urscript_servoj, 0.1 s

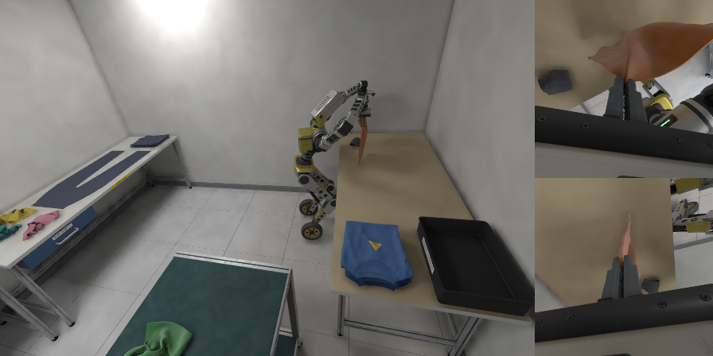R joints 150 43 -105 96 -45 107 -18, 340 -190 1166, 8 6 -100, -96 29 -6, 3. L joints 128 15 -80 69 -50 105 21, 385 5 1189, -3 -28 -96, -75 -63 21, 4. Torso joints 299. Base. Camera -172 -1970 1913, -11 84 -54, 99 5 -13
servoj([2.6255, 0.7542, -1.8351, 1.6708, -0.7833, 1.8684, -0.3119]) # right
rq_move(248) # right
servoj([2.2425, 0.2619, -1.3882, 1.2048, -0.8760, 1.8400, 0.3653]) # left
rq_move(245) # left
set_torso([0.299])
set_base([0.000, 0.000, 0.0000])

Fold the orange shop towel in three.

servoj([2.6252, 0.7401, -1.8287, 1.6504, -0.7642, 1.9186, -0.3424]) # right
rq_move(254) # right
servoj([2.2432, 0.2629, -1.3809, 1.2323, -0.8691, 1.8389, 0.3664]) # left
rq_move(251) # left
